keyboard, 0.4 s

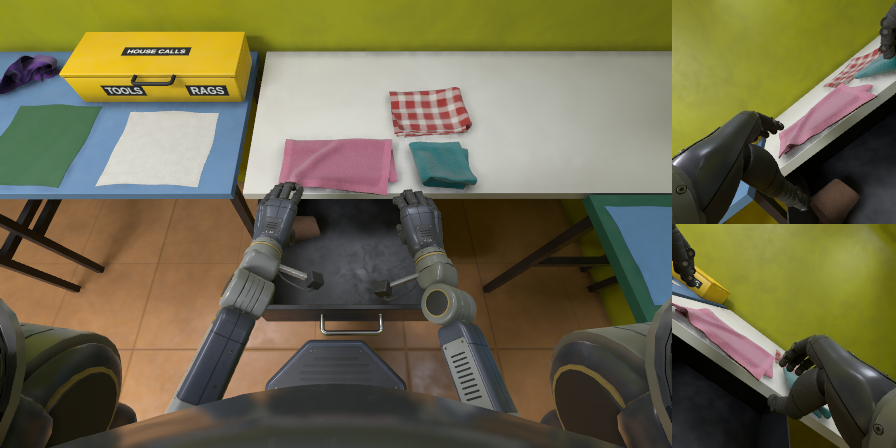R 142 590 335, -9 74 66, -10 -67 74, 44, tips 15 17 125, 21 77 126, 4 77 126, -12 77 122, -27 79 109. L -93 591 336, 9 82 56, -14 57 -81, 96, tips 15 12 123, 21 -104 125, 4 -106 125, -13 -107 122, -27 -101 104. Base. Head 0 62. Camera 1444, 0 88 47, 100 0 0

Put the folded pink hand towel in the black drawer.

R> a10 f8 w33 k2 e1 x4 thumb 0 1 0 index 0 -1 -1 middle 0 -2 -1 ring 0 -1 0 little 0 -1 0
